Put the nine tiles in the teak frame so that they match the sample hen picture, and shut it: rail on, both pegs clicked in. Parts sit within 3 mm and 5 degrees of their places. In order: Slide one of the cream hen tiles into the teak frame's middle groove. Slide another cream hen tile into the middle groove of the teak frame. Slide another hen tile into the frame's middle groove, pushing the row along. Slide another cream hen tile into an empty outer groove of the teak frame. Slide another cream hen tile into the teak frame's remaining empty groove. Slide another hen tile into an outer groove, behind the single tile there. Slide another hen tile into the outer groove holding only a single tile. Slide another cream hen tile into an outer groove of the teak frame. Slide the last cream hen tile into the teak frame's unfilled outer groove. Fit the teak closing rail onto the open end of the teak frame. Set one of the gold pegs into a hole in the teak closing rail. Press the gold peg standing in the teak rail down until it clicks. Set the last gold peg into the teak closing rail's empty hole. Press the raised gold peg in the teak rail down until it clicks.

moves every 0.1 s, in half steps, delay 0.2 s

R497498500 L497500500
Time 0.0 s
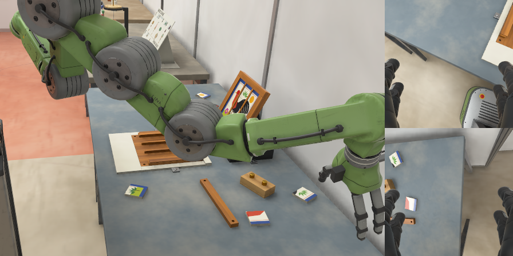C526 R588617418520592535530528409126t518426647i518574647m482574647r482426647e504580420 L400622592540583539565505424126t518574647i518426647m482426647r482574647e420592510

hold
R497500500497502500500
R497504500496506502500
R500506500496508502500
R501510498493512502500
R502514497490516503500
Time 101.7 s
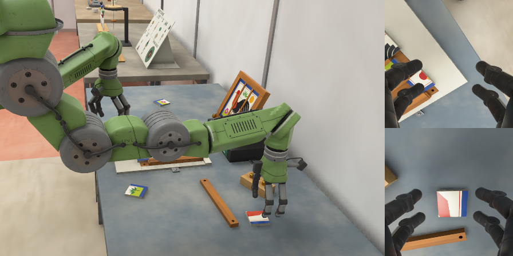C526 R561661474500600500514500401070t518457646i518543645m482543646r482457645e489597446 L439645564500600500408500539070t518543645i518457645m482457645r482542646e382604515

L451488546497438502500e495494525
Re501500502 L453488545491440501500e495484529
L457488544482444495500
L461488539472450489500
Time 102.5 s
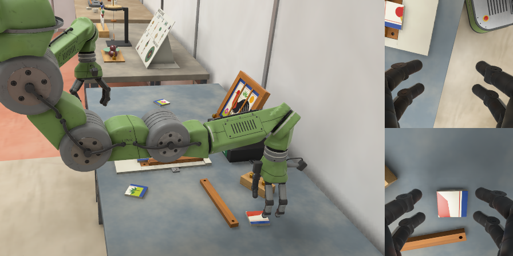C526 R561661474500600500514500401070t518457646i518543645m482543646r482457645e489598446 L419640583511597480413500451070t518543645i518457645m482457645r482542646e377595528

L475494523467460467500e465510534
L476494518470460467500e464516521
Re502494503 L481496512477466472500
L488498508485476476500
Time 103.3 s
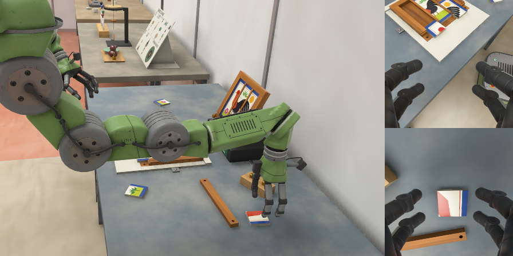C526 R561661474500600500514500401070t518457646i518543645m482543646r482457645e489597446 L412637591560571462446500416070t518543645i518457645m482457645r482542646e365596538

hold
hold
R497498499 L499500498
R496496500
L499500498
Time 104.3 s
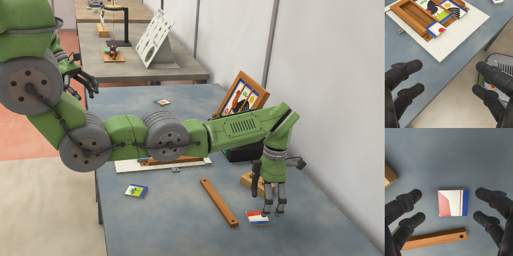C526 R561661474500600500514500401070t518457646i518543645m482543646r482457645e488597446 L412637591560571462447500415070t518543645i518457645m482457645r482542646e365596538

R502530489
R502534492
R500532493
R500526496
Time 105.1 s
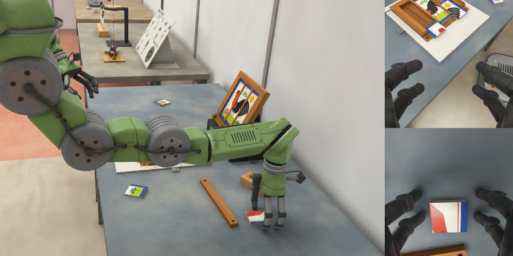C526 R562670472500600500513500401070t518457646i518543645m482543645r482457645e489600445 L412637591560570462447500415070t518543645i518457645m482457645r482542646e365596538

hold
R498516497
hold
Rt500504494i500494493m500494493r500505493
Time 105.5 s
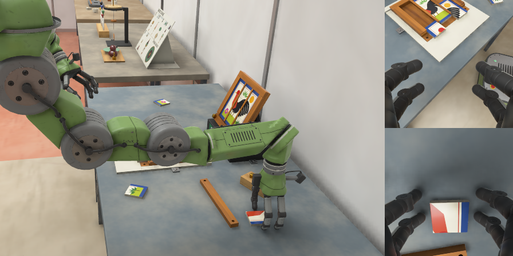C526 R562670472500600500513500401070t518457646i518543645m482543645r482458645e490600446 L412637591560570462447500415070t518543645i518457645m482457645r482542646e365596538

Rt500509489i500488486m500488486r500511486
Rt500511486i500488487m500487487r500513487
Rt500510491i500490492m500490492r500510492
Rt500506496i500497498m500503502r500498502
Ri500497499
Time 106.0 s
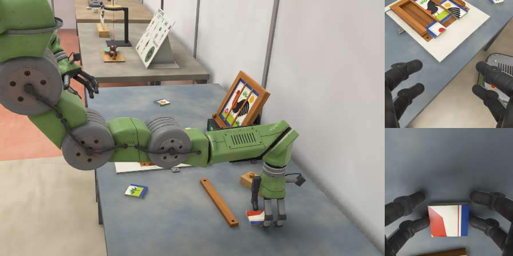C526 R562673472500600500513500401049t518466635i518532633m482533633r482467633e490601446 L413637591560571462447500415070t518543645i518457645m482457645r482542646e365596538

Rt500502500i500499500m500502501r500498501
Rt500497506i500494498m500493496r500507496
Rt500495507m500492496r500509496
Rt500497503i500491498m500489495r500512495
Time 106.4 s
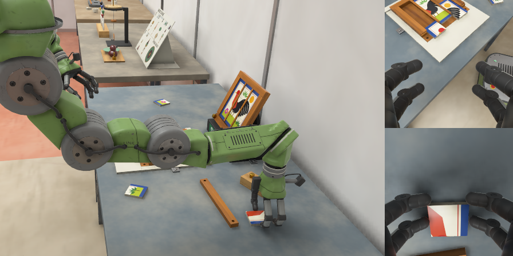C526 R561672472500600500513500401040t518472631i518528631m482535635r482465634e489601445 L412637591560571462447500415070t518543645i518457645m482457645r482542646e365596538

Rt500503494i500493499m500490497r500510497
Ri500494499m500489496r500511496
Rt500503495i500496499m500488496r500512496
Rt500502499i500497499r500513496
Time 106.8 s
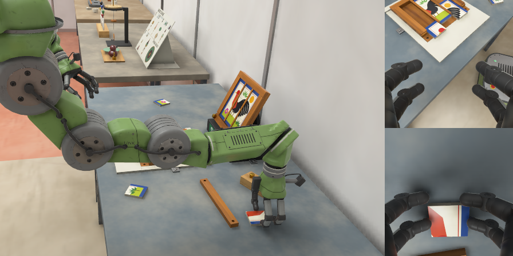C526 R562672472500600500513500401033t518470635i518519629m482531632r482469631e489601445 L412637591560571462447500415070t518543645i518457645m482457645r482542646e365596538

R497490499t500502499i500497499m500487495r500514495
R497472499i500497499m500486495r500515495
R490450506500494500500t500502499m500485494
R474434522500486500500t500499501i500513503m500495499r500505499
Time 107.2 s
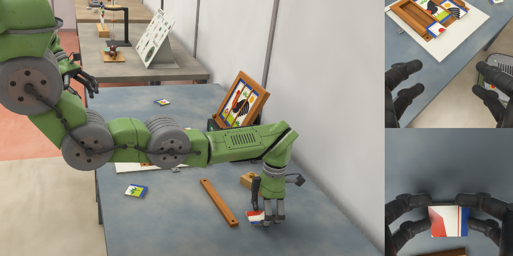C526 R561672472500600500513500401025t518473630i518515628m482531632r482469631e489601445 L412637591560571462447500415070t518543645i518457645m482457645r482542646e365596538

R450434544500472500500m500494499r500506499
R427446568500456500500t500499501i500511503r500507499
R413462579498446501500m500493498r500508498
R406474584499442503500m500492497r500509497e451510531
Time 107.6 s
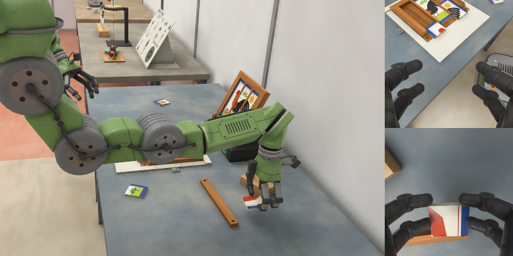C526 R556660477501600500524500403033t518474630i518522630m482531632r482469632e484599447 L413637591560571462447500415070t518543645i518457645m482457645r482542646e365596538

R405480585499442503500m500491497e453512530
R405484585499440503500m500490497r500510497e454510532
R402488584499438503500m500489496r500511496
R401492582499438503500m500488496r500512496
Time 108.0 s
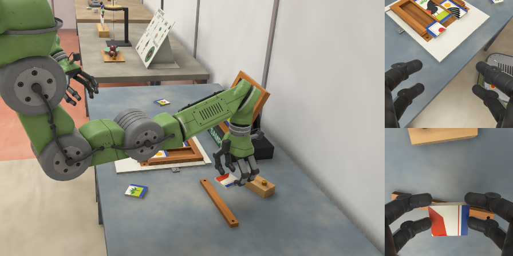C526 R540654492501600500556499417037t518473631i518526631m482531632r482469632e473601452 L412637591560571462447500415070t518543645i518457645m482457645r482542646e365596538

R401492583501438502500m500487495r500512495
R399494584501438502500m500486495r500513495
R400498578499436503500r500514495
R401500575499436503500m500485494r500515494e467508538 Le501498502
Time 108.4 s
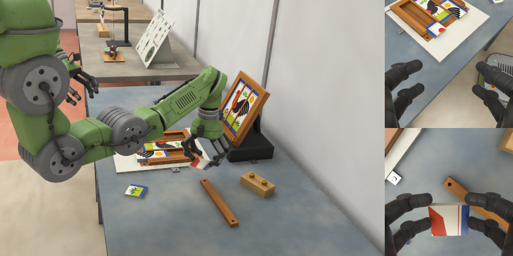C526 R517651513501600500590499456037t518474631i518526631m482531632r482469632e463603459 L412637591560571462447500415070t518543645i518457645m482457645r482542646e365596538

R403500574501436502500m500484494
R406500572501436502500m500483493r500516493
R408502568501438502500r500517493
R409504565501438502500m500482492r500518492
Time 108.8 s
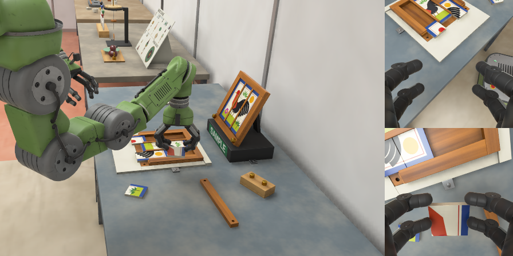C526 R495651530501600499600499502037t518474631i518526631m482531632r482469632e455604466 L412637591560570462447500415070t518543645i518457645m482457645r482542646e365596538

R411506562501436502500m500481492
R415508559501436502500m500480491r500519491
R420510556503438501500r500520491
R422510552503438501500m500479490r500521490
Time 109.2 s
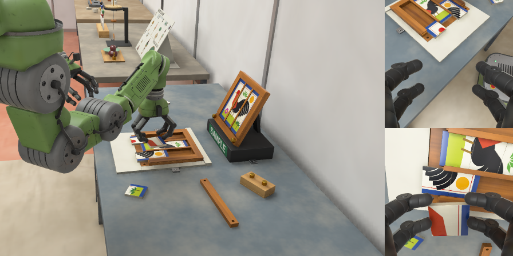C526 R478652543500600499591500542037t518474631i518526631m482531632r482469632e448603474 L412637591560571462447500415070t518543645i518457645m482457645r482542646e365596538

R426512547503438501500m500478490
R431514544501436502500m500477489r500522489
R436518541501436502500
R443520537502438499500m500476488r500523488
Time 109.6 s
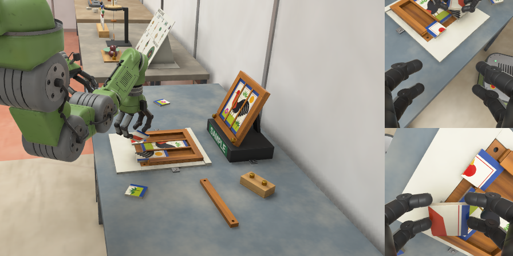C526 R459655557500600500556500583037t518474631i518526631m482531632r482469632e441603482 L412637591560571462447500415070t518543645i518457645m482457645r482542646e365596538

R450524530502438499500m500475488r500524488
R457528523503436501500m500475487r500524487
R468534513501442502500m500474487r500525487
R482540505501450502500m500473486r500526486
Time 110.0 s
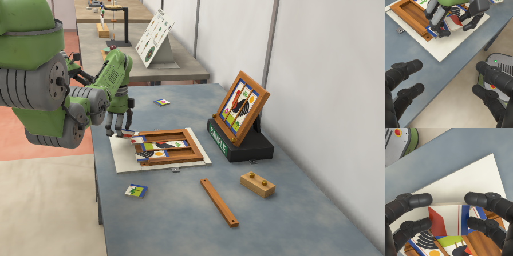C526 R446660566500600499512501599037t518474631i518526631m482531632r482469632e436602489 L412637591560571462447500415070t518543645i518457645m482457645r482542646e365596538

R494536502503466501500
R507526500502484499500m500472485r500527485
R518514503
R528506503m500471484r500528484
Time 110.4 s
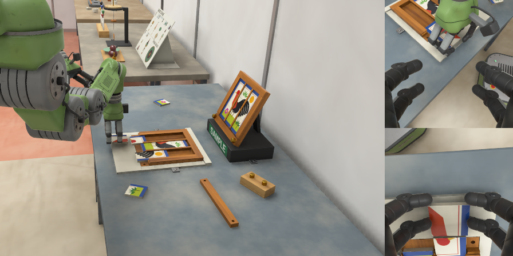C526 R441668568500600499478501597037t518474631i518526631m482531632r482469632e434603491 L412637591560571462447500415070t518543645i518457645m482457645r482542646e365596538

R534502505m500470484
R537502505m500470483r500529484
R528502503m500469483
R513502499r500530483
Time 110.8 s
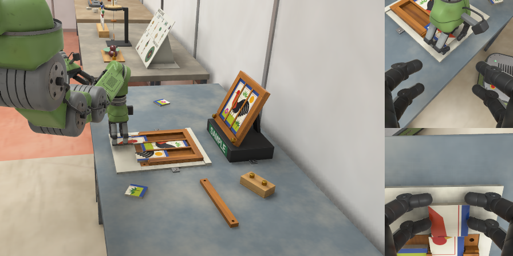C526 R445670570500600500474500596037t518474631i518526631m482531632r482469632e436601493 L412637591560570462447500415070t518543645i518457645m482457645r482542646e365596538

Rm500468483r500531483
Rm500468482
hold
R502502492r500532482
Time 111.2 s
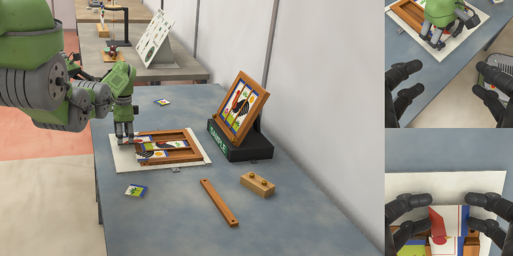C526 R450670571500600500474500596037t518474631i518526631m482531632r482469632e438600495 L412637591560570462447500415070t518543645i518457645m482457645r482542646e365596538

R501502487501502502500
R507502488
R515502493
R522502498
R524502501
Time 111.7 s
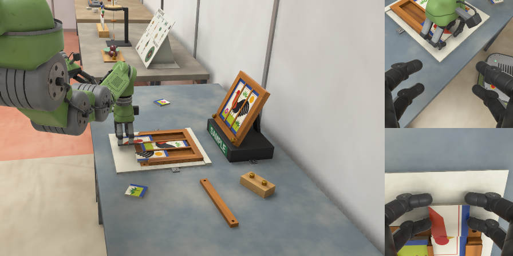C526 R450670570500600501474499597037t518474631i518526631m482531632r482469631e439601493 L412637591560570462447500415070t518543645i518457645m482457645r482542646e365596538

R525502503
R528502503
R522502500
R511502498
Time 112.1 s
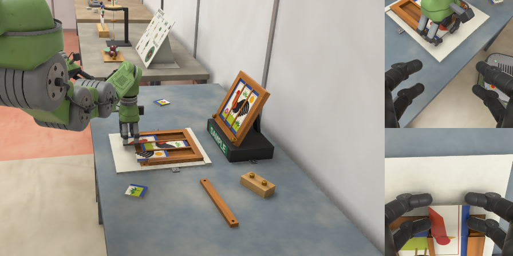C526 R455670571500600500474500597037t518474631i518526631m482531632r482469631e441598495 L412637591560570462447500415070t518543645i518457645m482457645r482542646e365596538

hold
hold
hold
R501498494t500493503i500509504m500473490r500527490
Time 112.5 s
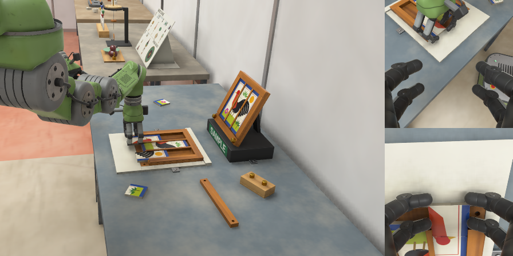C526 R458670572500600500474500597037t518474631i518526631m482531632r482469631e443596497 L412637591560570462447500415070t518543645i518457645m482457645r482542646e365596538

R501496494t500489508i500514511m500472498r500527498
R500492496t500486513i500514513m500477508r500522508
R498492494i500509509m500481508r500519509
R500498493498500501500t500496506m500485506r500516507
R500504493t500499502m500489502r500513503
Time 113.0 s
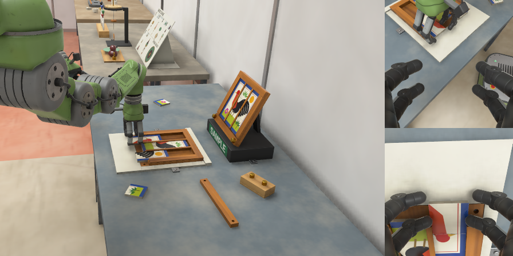C526 R458668572500600501474499597061t518462639i518540641m482529639r482470639e443596496 L412637591560570462447500415070t518543645i518457645m482457645r482542646e365596538

R500506493t500498501m500492501r500509502
R498506494t500499499m500495499r500505500
R498506494t500499499m500498499r500502499
R498502494m500501499r500499499
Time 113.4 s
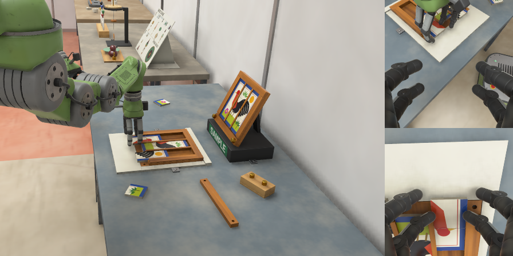C526 R458666572501600500474500597069t518458646i518543645m482528647r482472647e443595496 L412637591560570462447500415070t518543645i518457645m482457645r482542646e365596538

R500482493m500504499r500496499
R500460488499502503500t500500501m500507499r500492499
R502438463498506508500m500511499r500488499e508518471
R506432427496510517500m500511499r500489499
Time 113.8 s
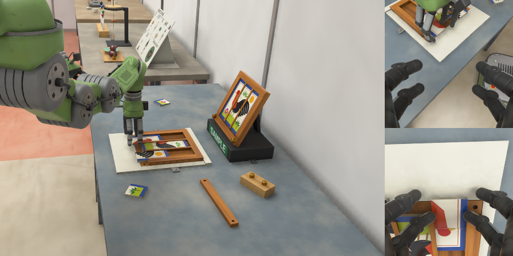C526 R458665572500600500474500597070t518457645i518543645m482529647r482471647e443596496 L412637591560570462447500415070t518543645i518457645m482457645r482542646e365596538

R512444400495514522500r500492499
R515462383494516528500
R517476378493518530500
R518484379492518531500
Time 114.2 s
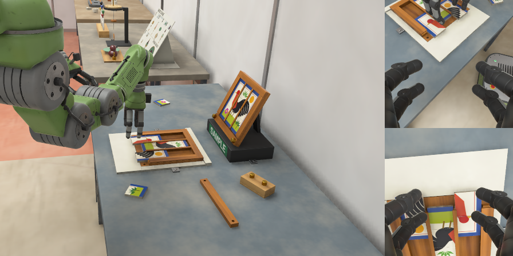C526 R459654562492600500480499598070t518457646i518543645m482540646r482460646e445602485 L412637591560570462447500415070t518543645i518457645m482457645r482542646e365596538

R517492378493518533500m500501500
R517498378494520535500
R516504376496522538500
R517512378497522540500
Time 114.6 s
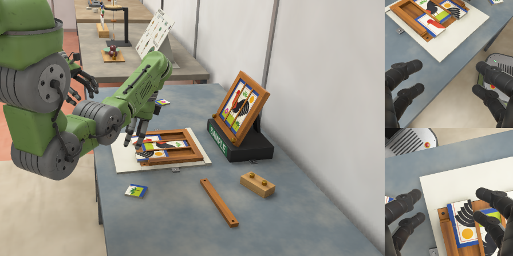C526 R462648534469595500495498600070t518457646i518543645m482542646r482457645e448603465 L412637591560570462447500416070t518543645i518457645m482457645r482542646e365596538

R517524382500522540500
R517534394501522539500
R512538426503520534500
R508536457503514527500e513520482 Le501498502
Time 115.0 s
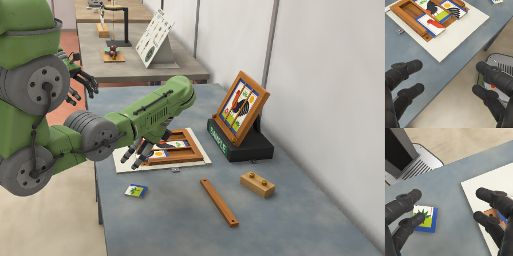C526 R465651508445583508512499599070t518457646i518543645m482543646r482457645e448602446 L412637591560570462447500415070t518543645i518457645m482457645r482542646e365596538

R504522481501508516500
R500508493
hold
hold
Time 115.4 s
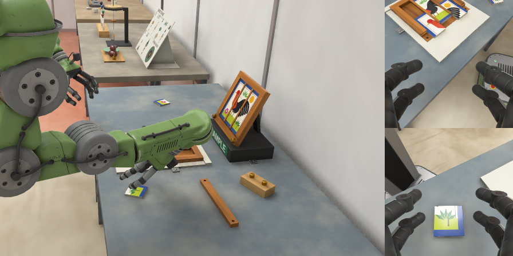C526 R467657498431571516523500597070t518457646i518543645m482543646r482457645e450604440 L412637591560570462447500415070t518543645i518457645m482457645r482542646e365596538

hold
hold
R502500499
R503500498
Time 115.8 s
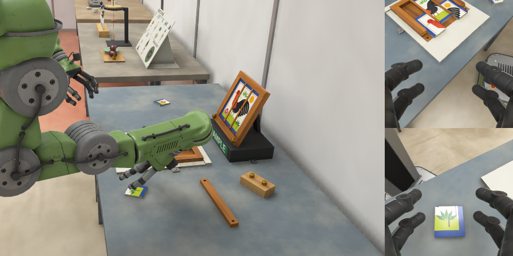C526 R467657498431571516523500597070t518457646i518543645m482543646r482457645e450604440 L412637591560570462447500415070t518543645i518457645m482457645r482542646e365596538

hold
hold
hold
R498514497500498500500
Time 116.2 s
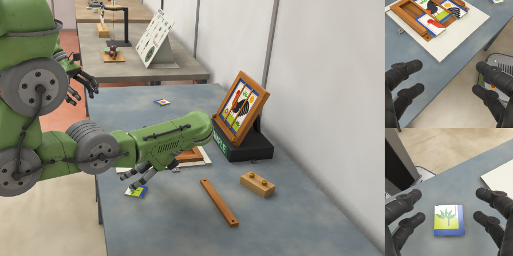C526 R467657498431571516523500597070t518457646i518543645m482543646r482457645e450604440 L412637591560570462447500415070t518543645i518457645m482457645r482542646e365596538

R498528497
R498536497
R498534497
R498528497e501508502
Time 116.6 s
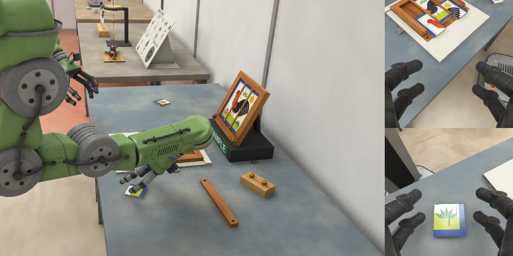C526 R467661498431570515522500598070t518457646i518543645m482543646r482457645e450606440 L412637591560570462447500415070t518543645i518457645m482457645r482542646e365596538

R499522498
R499516498
R499514498
R500512496m500501500
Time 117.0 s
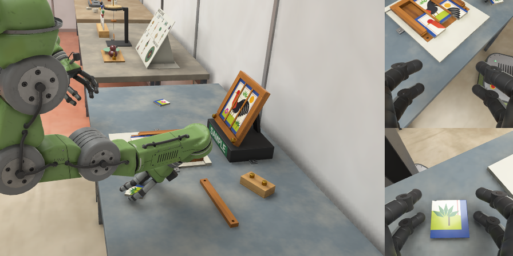C526 R467667498431570515522500598070t518457646i518543645m482543646r482457645e451609441 L412637591560570462447500415070t518543645i518457645m482457645r482542646e365595538

hold
Rm500502500
Rr500501501
Rt500503496i500497496m500499496r500504496
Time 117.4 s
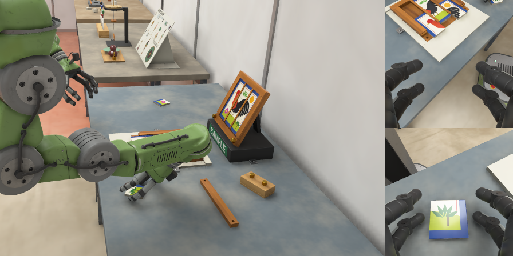C526 R467667498431571516522500597070t518457646i518543645m482542645r482456645e451610441 L412637591560570462447500415070t518543645i518457645m482457645r482542646e365595538

Rt500507491i500491489m500493489r500510489
Rt500511487i500488487m500488487r500514487
Rt500510489i500489490m500487490r500513490
Rt500507494i500497495m500498498r500499500
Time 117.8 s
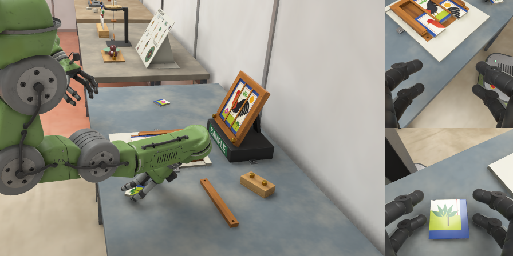C526 R467668498431571515522500598057t518463639i518536638m482537637r482464637e451610441 L412637591560570462447500415070t518543645i518457645m482457645r482542646e365595538

Ri500498498m500502502
Rt500502500i500497500
Rt500499504i500497499m500497498r500503498
Rt500497505i500492498m500489495r500511494
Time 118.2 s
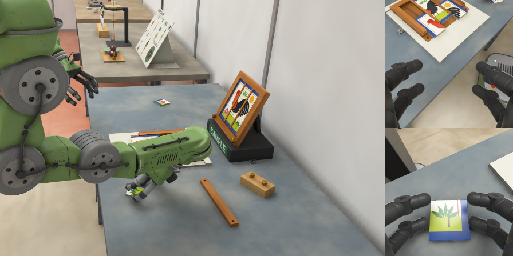C526 R467669497431571516522500597041t518472631i518529630m482534634r482465634e451610441 L412637591560570462447500415070t518543645i518457645m482457645r482542646e365595538

Rt500504497i500485495m500480492r500520491
Rt500507493i500484496m500482494r500518493
Ri500490497
R499498498i500495499m500482494r500518494
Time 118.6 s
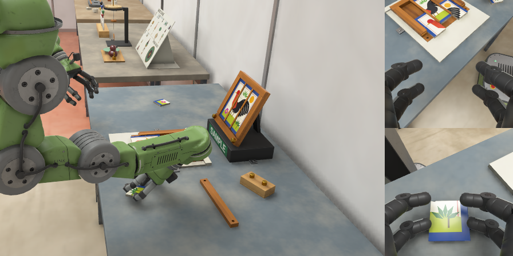C526 R467669498431571516522500597028t518473632i518518627m482531631r482469632e451610441 L412637591560570462447500415070t518543645i518457645m482457645r482542646e365595538

R499482498r500518493
R501462497500504500500t500496503i500516505m500495499r500505499
R509450492500522500500i500516505r500506498
R522448486500544500500m500494498r500507498
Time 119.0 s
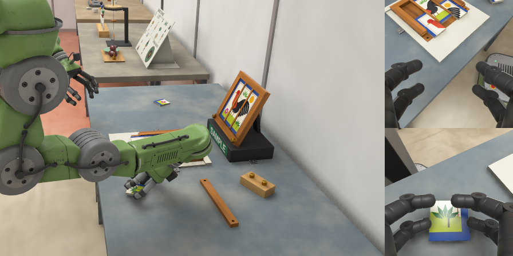C526 R467666498431571516523500597017t518477628i518511626m482531632r482469632e450609441 L412637591560570462447500415070t518543645i518457645m482457645r482542646e365595538

R545454478500558500500m500493498r500508498
R570464472500564500500m500492497r500509497
R591472461501564502500m500491497
R604474448501562502500m500490497r500510497
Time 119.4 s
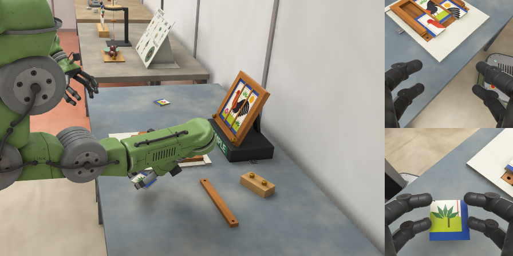C526 R474656495441571538554500584036t518473631i518526631m482531632r482469632e445606434 L412637591560570462447500415070t518543645i518457645m482457645r482542646e365595538

R604478433500558500500m500489496r500511496
R601482421499556498500r500512496
R594484409499554498500m500488496r500513496
R584486401499550498500m500487495r500514495
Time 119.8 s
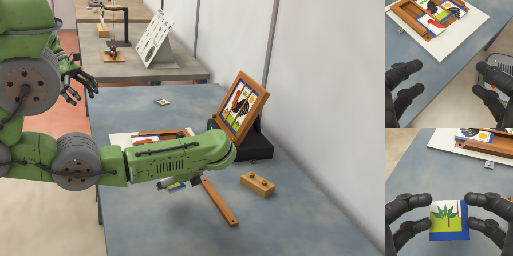C526 R494651486460570558583500556037t518473631i518526631m482531632r482469632e445606428 L412637591560570462447500415070t518543645i518457645m482457645r482542646e365595538

R576488397499550498500m500486495r500515495
R573490392499550498500m500485494r500515494
R568490388499550498500r500516494
R561492385500552500500m500484493r500517493
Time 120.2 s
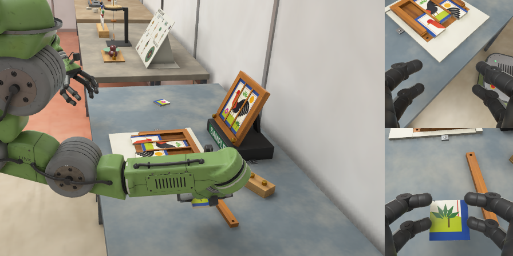C526 R516648463489571570599500516037t518473631i518526631m482531632r482469632e446606423 L412637591560570462447500415070t518543645i518457645m482457645r482542646e365595538

R558496382500554500500m500483493r500518493
R556496383499556498500m500482493
R557498385497558499500m500481492r500519492
R560502386497560499500r500520492
